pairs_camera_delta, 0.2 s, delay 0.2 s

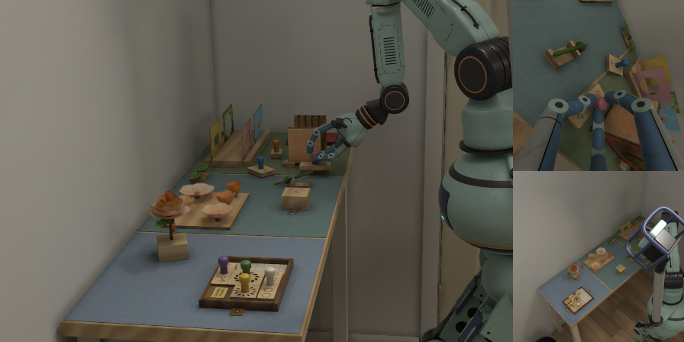R 156 -42 2150, -75 57 32, -18 -65 74, 14, tips 0 -12 146, 16 10 147, -13 7 146. Base. Camera 1502, -4 -95 -32

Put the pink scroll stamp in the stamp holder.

position x=-46 y=-20 z=-55 grip=-14 thumb thumb_x=+0 thumb_y=+16 thumb_z=-9 index index_x=-23 index_y=-14 index_z=-14 middle middle_x=+20 middle_y=-11 middle_z=-13 | base forward=+0 left=+0 turn_left=+0.0
